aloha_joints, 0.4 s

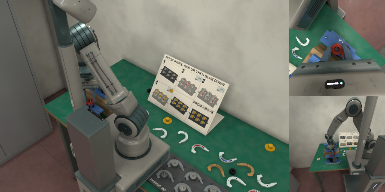R joints -107 29 -36 120 28 54 6, 116 371 989, -17 -20 -97, -72 70 -2, 36. Torso joints 588. Base. Camera -493 -590 1971, 55 52 -66, 68 -74 -1
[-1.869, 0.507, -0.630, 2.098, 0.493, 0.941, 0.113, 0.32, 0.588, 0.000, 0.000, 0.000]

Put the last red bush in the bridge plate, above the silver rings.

[-1.833, 0.557, -0.589, 2.114, 0.537, 0.879, 0.072, 0.23, 0.589, 0.000, 0.000, 0.000]
